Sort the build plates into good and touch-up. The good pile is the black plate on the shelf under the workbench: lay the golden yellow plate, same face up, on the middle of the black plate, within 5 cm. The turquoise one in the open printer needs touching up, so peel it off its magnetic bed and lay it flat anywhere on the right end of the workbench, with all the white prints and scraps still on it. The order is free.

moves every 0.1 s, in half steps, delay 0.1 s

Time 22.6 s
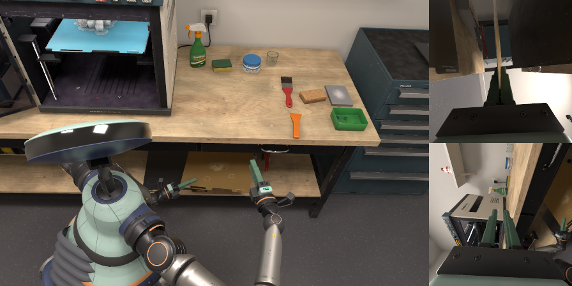C548 R545721428480500598500600500015e535721301 L489843493589486544486401495001e401789461

L398512498507490492500
L395512493504490493500
L397508489504490493500
L396506485502490494500
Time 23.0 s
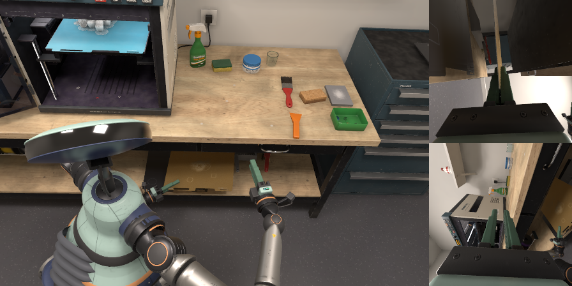C548 R545721428480500598500600500015e535721301 L470848493585485550486401495001e392790460

L397506481501492496500
L406508479498496499500
L417508477496500501500
L434510476495502503500
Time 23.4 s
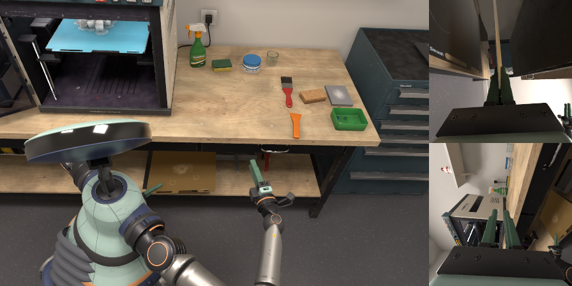C548 R545720428480500598500600500015e535721301 L448851489582490556489401499001e379788459

L448510478495504503500
L465508483497506503500
L477506487499506504500
L490502491502504501500
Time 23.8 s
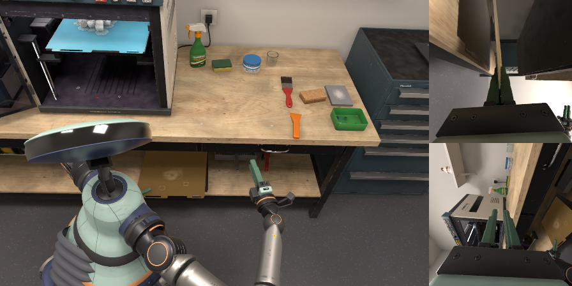C548 R545720428480500598500600500015e535721301 L435855484584502554497400509001e369784461

L497498495
L500494500510500495500
hold
hold
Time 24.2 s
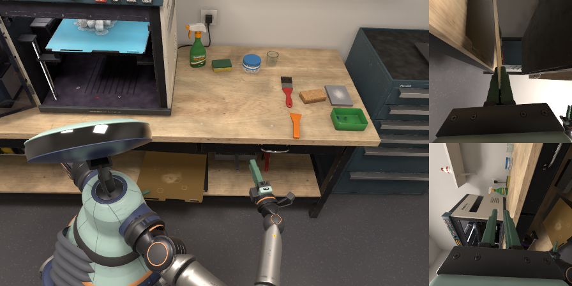C548 R545721428480500598500600500015e535721301 L434857483585505552499400510001e368784461

L502492501508500494500
hold
L500492500508500494500
L500494500
L499496502
L501502502
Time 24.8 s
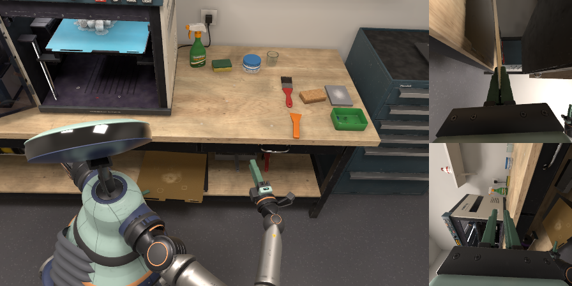C548 R545720428480500598500600500015e535721301 L434857483585504552500400509001e369784460

L501508504
L499512504504500493500
L498512506
L499510504
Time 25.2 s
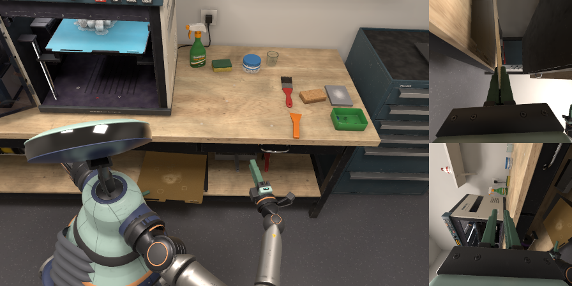C548 R545721428480500598500600500015e535721301 L434860484585505552500400510001e372787457

L499506504506498495500
L499502504499498502540
L501498502500500500540
L500498500503500497540
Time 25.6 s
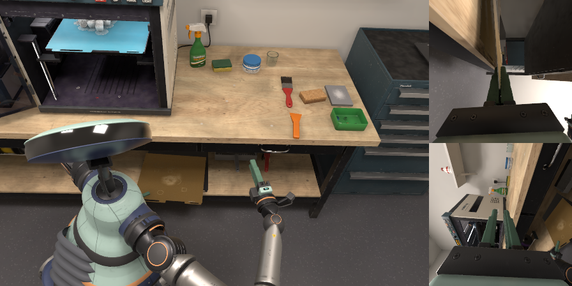C548 R545720428480500598500600500015e535721301 L434863485585508553502401512008e372788457

L501504496503500497540
L498506499500500500540
L500506500500500500540
L498506499500500500536
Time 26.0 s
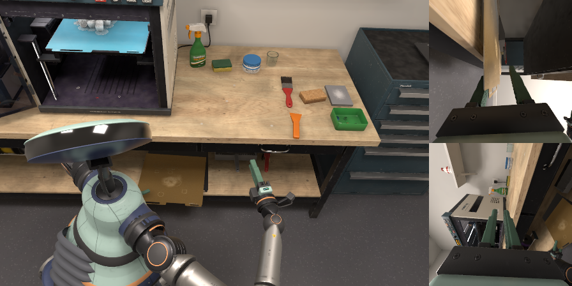C548 R545720428480500598500600500015e535721301 L434863484585505553500401510050e375789455

L501506498
L498504499
L497504497
L490502491501502502500
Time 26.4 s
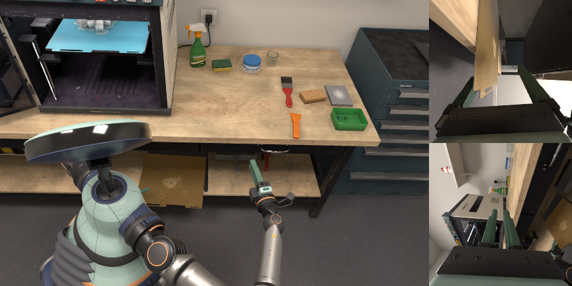C548 R545720428480500598500600500015e535721301 L434864484585505553499400510080e376790453

L475502478503508505500
L463502465505512506500
L453502454505514506500
L455500450505516506500
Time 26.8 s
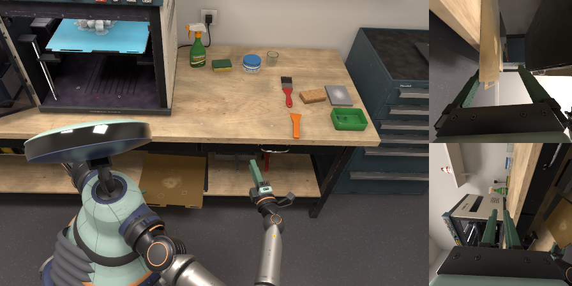C548 R545720428480500598500600500015e535721301 L428865479588506547503400507080e371789452

L466496454504518507500
L493492460503520509500
L533484468501526511500
L568478477499528510500e502464570
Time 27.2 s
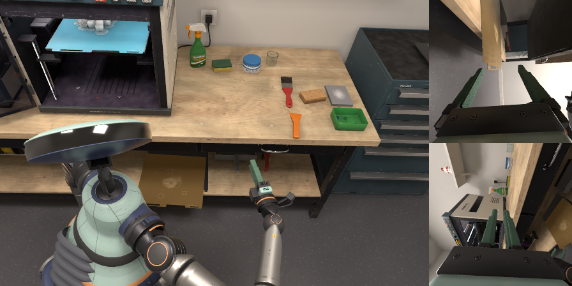C548 R545720428480500598500600500015e535721301 L423864469593511535510401504080e366785458

L585476482497528510500
L589482483497526510500
L587492489498520508500
L581498494498514506500
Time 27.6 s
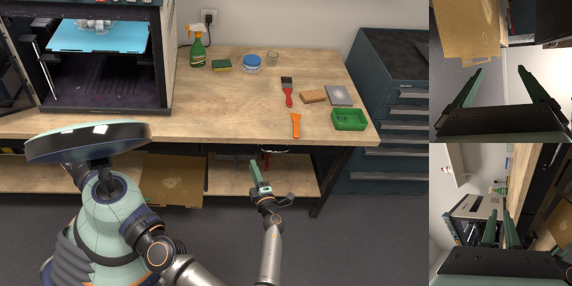C548 R545720428480500598500600500015e535721301 L441859465597518516518402503080e370779469

L564500495499508504500
L538500499499504502500
L515500500
hold
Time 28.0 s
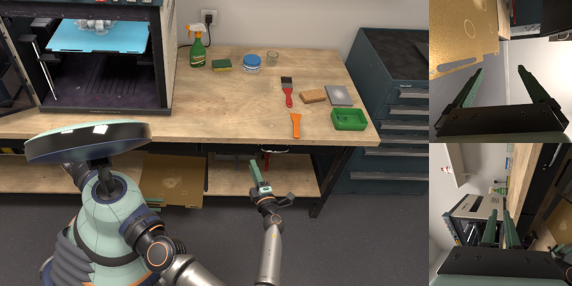C548 R545720428480500598500600500015e535721301 L452859464597521511521402502080e374779471

hold
L499502502
L500504508
L504506516500496500500
L506506523500492500500
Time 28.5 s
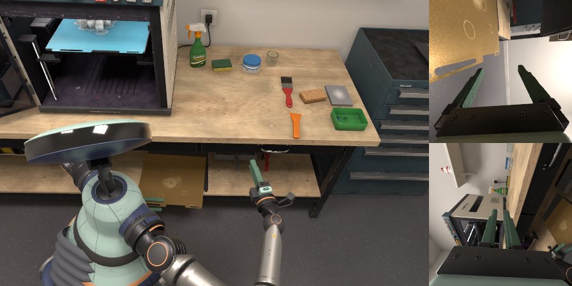C548 R545720428480500598500600500015e535721301 L453860466597521511521402502080e375780471

L508504528500490500500
L510500530500488500500
L510500536500488500500
L511500533500488500500
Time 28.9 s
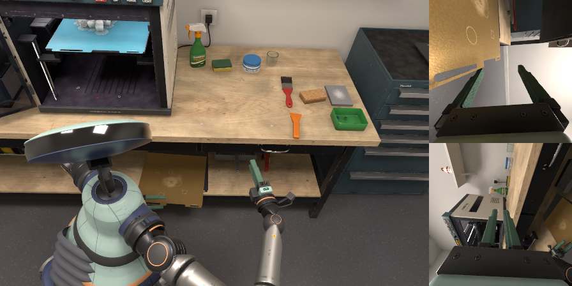C548 R545720428480500598500600500015e535721301 L454860471596520517520402504080e375780470

L510500535502488501500
L510502535502488501500
L510502535502488501500
L508502534499488502500
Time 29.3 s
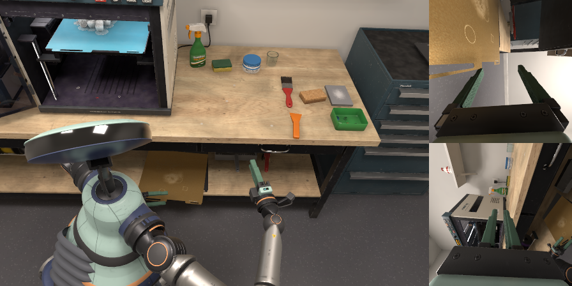C548 R545720428480500598500600500015e535721301 L457860477595520525519402506080e376781470

L508502534499488502500
L509502532502488501500
L506502529502490501500
L501502523
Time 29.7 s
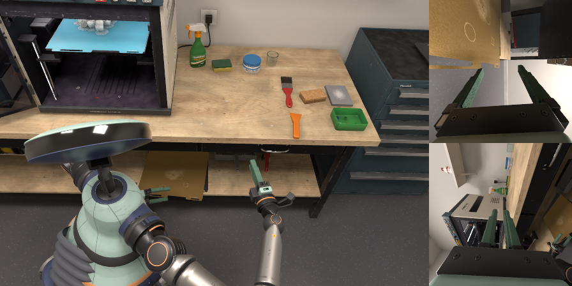C548 R545720428480500598500600500015e535721301 L459860483592520533519402507080e378781470

L502500515
L501500509
hold
hold
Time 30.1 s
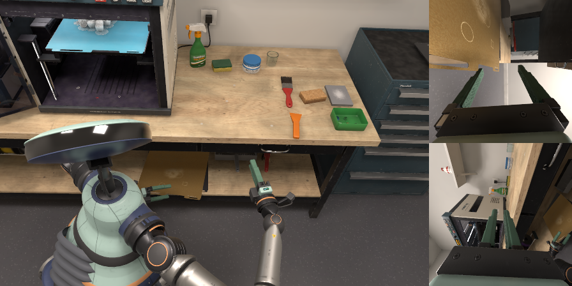C548 R545720428480500598500600500015e535721301 L460860486592520534519402508080e378781470

L497502503
hold
L496502501
L491502495
L485500487502498501500
L472494475
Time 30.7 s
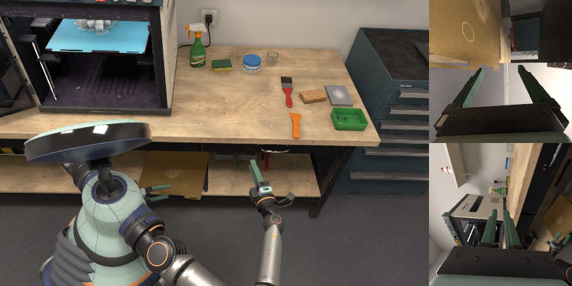C548 R545720428480500598500600500015e535721301 L458860485591521535519402507080e377781470

L459490462501498498500
L442490463502496494500
L427492465505494491500
L421492470505494489500
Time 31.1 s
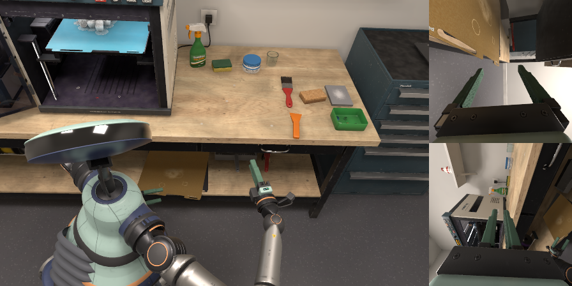C548 R545720428480500598500600500015e535721301 L446858478591517538516401506080e370781467

L418492473506492487500
L418492473506492487500
L424494475505492489500
L445496481504494493500
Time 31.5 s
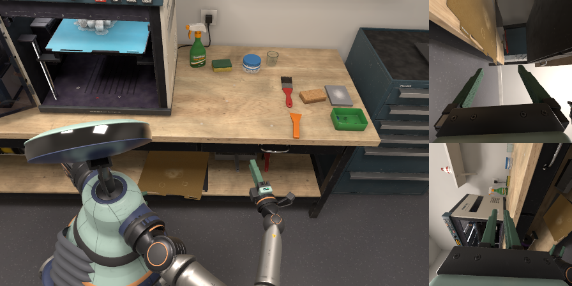C548 R545720428480500598500600500015e535721301 L430857473590509543508400504080e365782462

L462496486502496494500
L483498495
hold
hold
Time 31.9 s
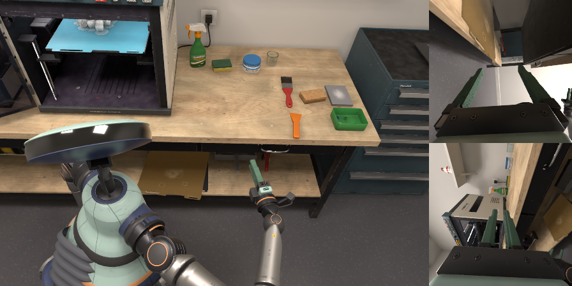C548 R545720428480500598500600500015e535721301 L424856470589505546504400502080e363783458

hold
R500496500 L500496500e505496504
R500486500e500484500 L500484500e505484504
R500470500e500468500 L500470500e502470501
R500456500e500460500 L499458502e497458503
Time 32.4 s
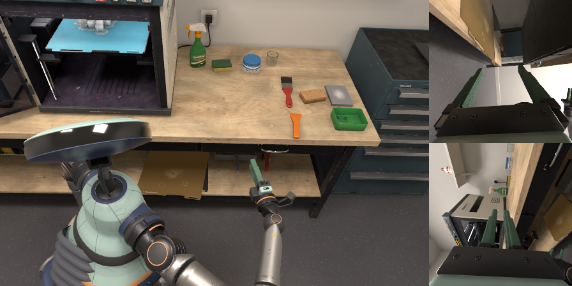C548 R545719428480500598500600500015e535720301 L424855470589505546504400503080e364782458

R500444500e500458500 L500446500e493448510
R500454500e500458500 L500452500e496452507
R500460500e500458500 L500458500e500458500
R500458500e500458500 L502460501e501460498
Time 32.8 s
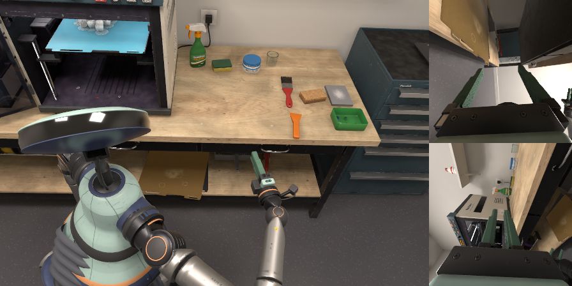C548 R545708428480500598500600500015e535709301 L423843470589505546505400502080e363770460

R500458500e500460500 L500458500e500458500
R500460500e500460500 L500460500e501460498
R500460500e500458500 L500458500e500458500
R500462500e500458500 L500462500e503462497
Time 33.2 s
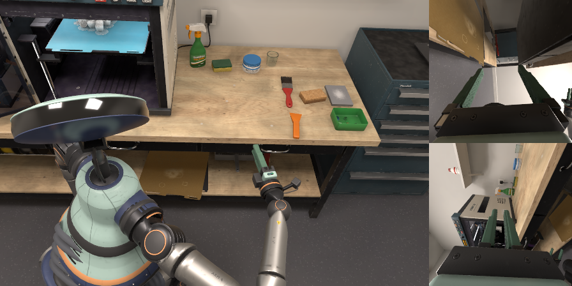C548 R545700428480500598500600500015e535702301 L424836471589505546504400502080e363763460

R500474500e500462500 L500474500e510472488
hold
hold
hold
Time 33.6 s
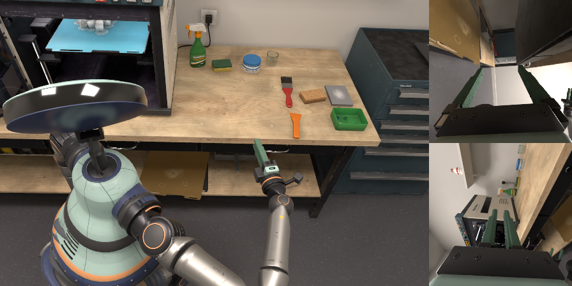C548 R545694428480500598500600500015e535695301 L424830471589505546504400502080e364757458

hold
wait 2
R498500501
R496500507496498499500
R491500516493494496500
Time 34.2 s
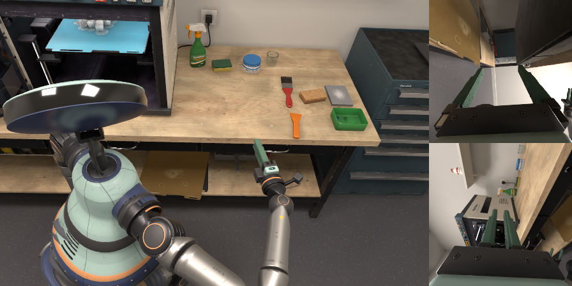C548 R544694428480500598500600500015e536695301 L424830470589505546504400502080e364757458

R487502523491494495500
R480504530489492495500
R476502537485492493500
R474502544483492493500e524476545
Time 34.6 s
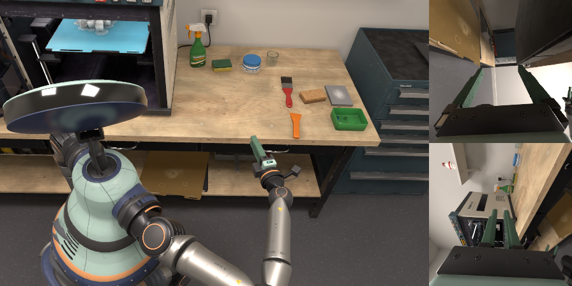C548 R541695434475508596504600493015e540689308 L424830470589505546504400502080e364757458

R470502549482492490500e524476551
R464504556482492490500e524468564
R460498563483492488500e522464570
R456496568483494488500e520466577
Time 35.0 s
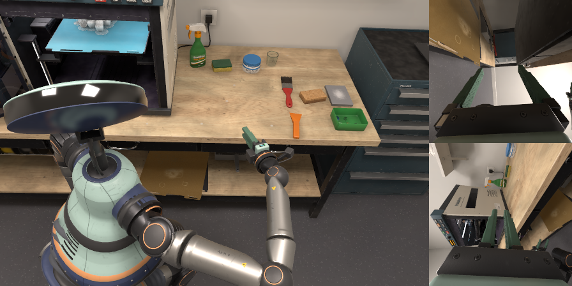C548 R534695445470522593512597480015e545683320 L424830471589505546504400502080e364757458

R452492573485496489500e515464582
R445484577489498488500e508462588
R435480581491498489500e503464591
R429476583495500490500e498470596
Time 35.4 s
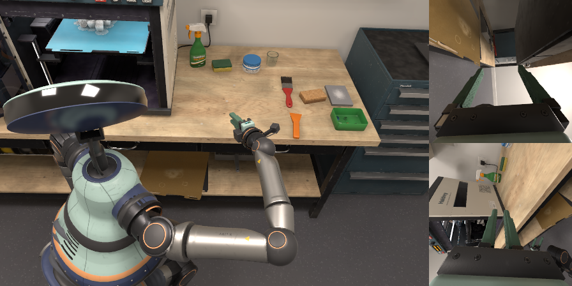C548 R522692462469534589521593471015e547676340 L424830470589505546504400503080e364757458

R420470582500500494500e491474598
R411464579503500497500e483476595
R399458578506500500500e476478597
R393456570510498503500e470482591
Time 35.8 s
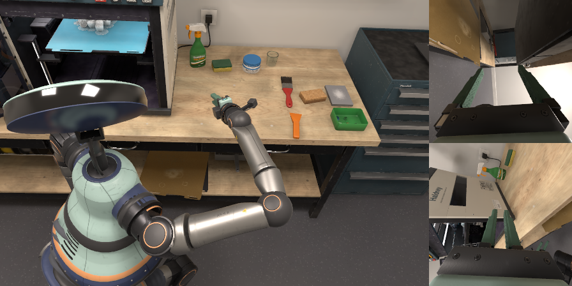C548 R506687477469536588526592471015e545671356 L424830470589505546504400502080e364757458

R387456561513496506500e465486587
R383454554514496510500e462492582
R384452544513494512500e461494574
R383454533512492514500
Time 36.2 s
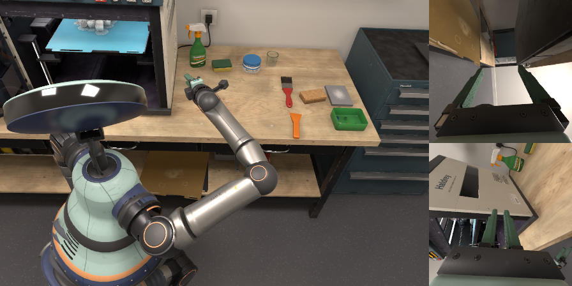C548 R478676492464527590522596480015e535668379 L424830470589505546504400503080e364757458

R388456524512492514500e460500561
R397460516512492516500e460502555
R407464509510492516500e463502545
R419470504508492515500e467504538
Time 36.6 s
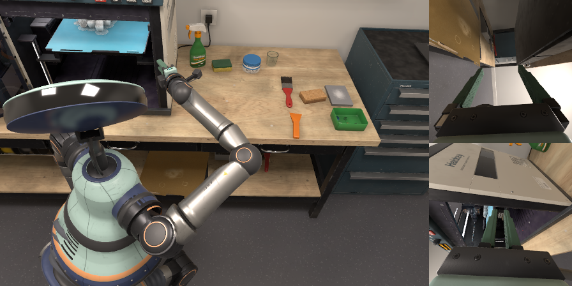C548 R454667496456515589512599489015e526668391 L424830471589505546504400502080e364757458

R435474501507494512500e474506530
R450482499505494510500e478506525
R465488500e485504516
R481492500501498503500e493502508
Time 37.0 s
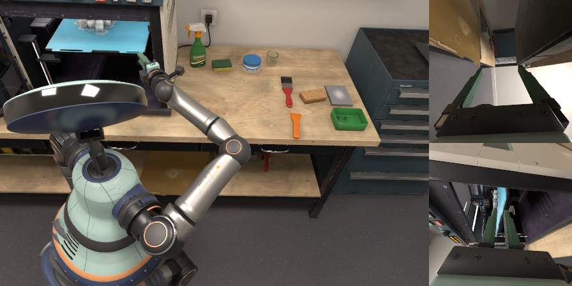C548 R441662496451508587504600493015e521669396 L424830470589505546504400503080e364757458

Re497500503
hold
hold
hold
Re505518506
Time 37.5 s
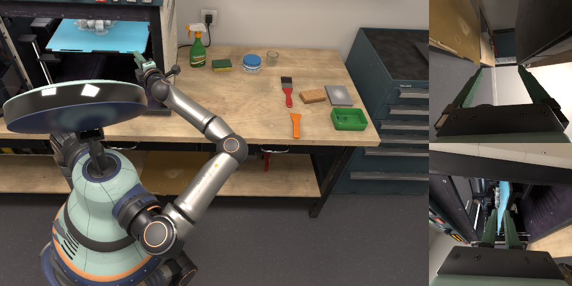C548 R439662496451507587504600494015e521669396 L424830470589505546504400502080e364757458

Re505542516
R498502499e503560524
Re501568525
Re494572527
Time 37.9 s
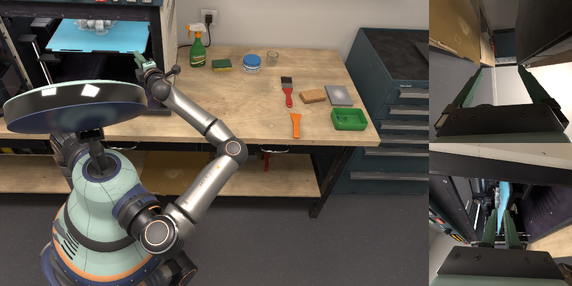C548 R439662496451507587504600494015e521680401 L424830470589505546504400503080e364757458

Re485572529
Re479574527
Re473566525
R500500500
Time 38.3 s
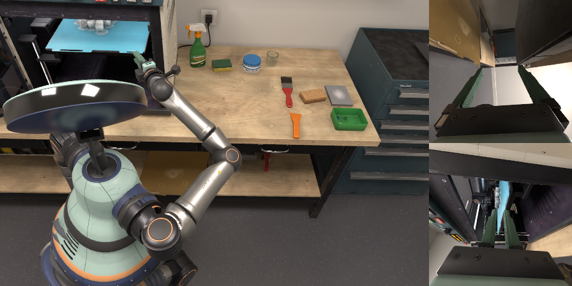C548 R439662496451507587504600494015e517695407 L424830471589505546504400502080e364757458

Re492516506
hold
R500500500500498500500
hold
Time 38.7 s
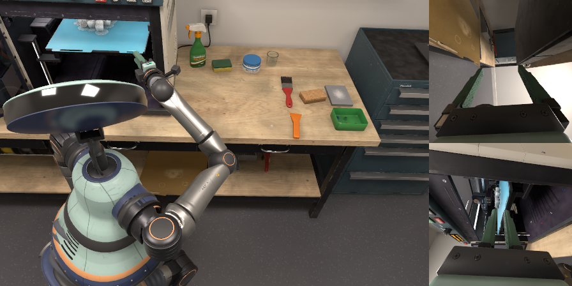C548 R439662496451507587504600494015e516697407 L424830470589505546504400502080e364757458

R499500502
R494504506502500501500
R488510513505500504500
R480516523507500504500
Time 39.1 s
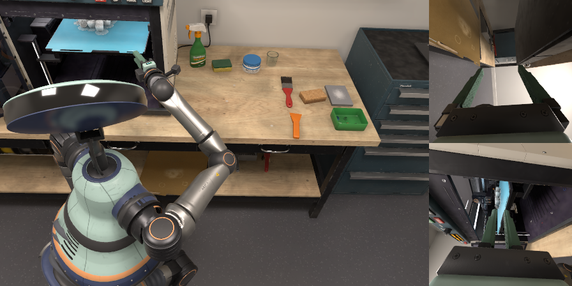C548 R438662497450506586503600495015e515698408 L424830470589505546504400502080e364757458

R477518528507500504500
R480516525505500504500
R486512517503500503500
R493506508502500501500
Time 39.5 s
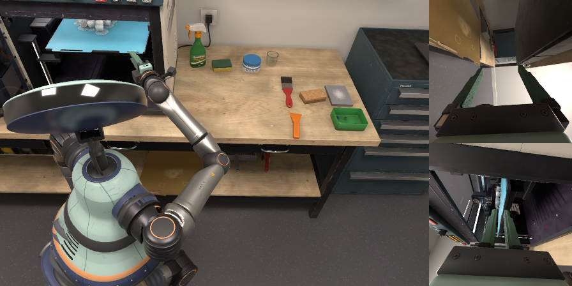C548 R434666503450501587500600499015e510703411 L424830470589505546504400502080e364757458

hold
R500500500
hold
R499500502
R498502508
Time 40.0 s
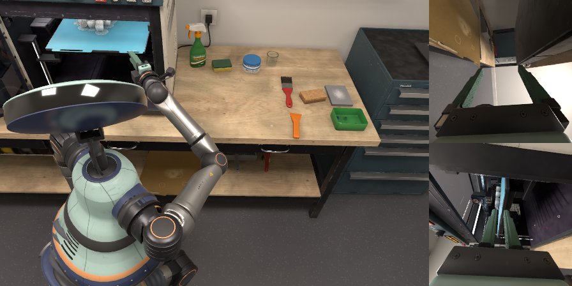C548 R433666503450500587500600500015e510703411 L424830471589505546504400502080e364757458

R494502513
R492504519
R492502520
R495502522
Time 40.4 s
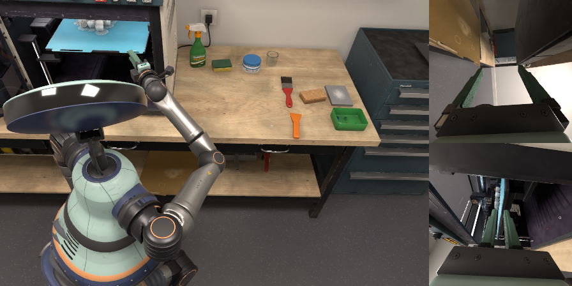C548 R432667507450500587500600500015e507702412 L424830470589505546504400502080e364757458

R496500520
R497500516
R499500510
Re500496500
